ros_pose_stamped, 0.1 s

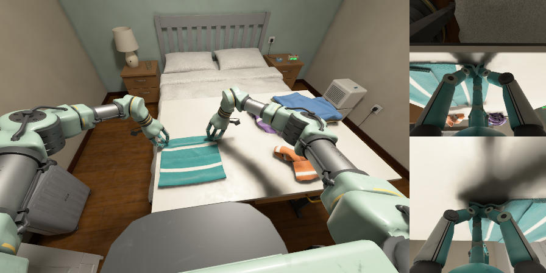R 613 -121 851, 1 31 -95, -87 47 15, 0, tips 0 -5 146, 1 7 144, -6 2 147. L 609 118 851, 1 -31 -95, 87 48 -15, 0, tips 0 9 147, 7 -7 147, -5 -3 147. Base. Head -8 48. Camera 106 -11 1430, 66 -9 -75, -14 -99 0
right_pose: {position: {x: 0.6129, y: -0.1211, z: 0.8506}, orientation: {x: -0.495, y: 0.855, z: 0.133, w: 0.083}}
right_gripper: {position: 0.0000}
right_thumb: {thumb_x: 0.0000, thumb_y: -0.0053, thumb_z: 0.1458}
right_index: {index_x: 0.0006, index_y: 0.0074, index_z: 0.1437}
right_middle: {middle_x: -0.0058, middle_y: 0.0015, middle_z: 0.1471}
left_pose: {position: {x: 0.6087, y: 0.1181, z: 0.8510}, orientation: {x: 0.494, y: 0.855, z: -0.133, w: 0.082}}
left_gripper: {position: 0.0000}
left_thumb: {thumb_x: 0.0000, thumb_y: 0.0085, thumb_z: 0.1466}
left_index: {index_x: 0.0069, index_y: -0.0068, index_z: 0.1465}
left_middle: {middle_x: -0.0045, middle_y: -0.0031, middle_z: 0.1472}
base: {forward: 0.0000, left: 0.0000, turn_left: 0.000}
head: {pan: -0.141, tilt: 0.836}

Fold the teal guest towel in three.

right_pose: {position: {x: 0.6022, y: -0.1214, z: 0.8696}, orientation: {x: -0.497, y: 0.853, z: 0.124, w: 0.099}}
right_gripper: {position: 0.0384}
right_thumb: {thumb_x: 0.0000, thumb_y: 0.0211, thumb_z: 0.1263}
right_index: {index_x: -0.0244, index_y: -0.0143, index_z: 0.1180}
right_middle: {middle_x: 0.0289, middle_y: -0.0163, middle_z: 0.1139}
left_pose: {position: {x: 0.5976, y: 0.1182, z: 0.8697}, orientation: {x: 0.496, y: 0.853, z: -0.126, w: 0.100}}
left_gripper: {position: 0.0396}
left_thumb: {thumb_x: 0.0000, thumb_y: -0.0201, thumb_z: 0.1262}
left_index: {index_x: -0.0260, index_y: 0.0148, index_z: 0.1153}
left_middle: {middle_x: 0.0290, middle_y: 0.0166, middle_z: 0.1131}
base: {forward: 0.0002, left: 0.0000, turn_left: 0.000}
head: {pan: -0.142, tilt: 0.836}
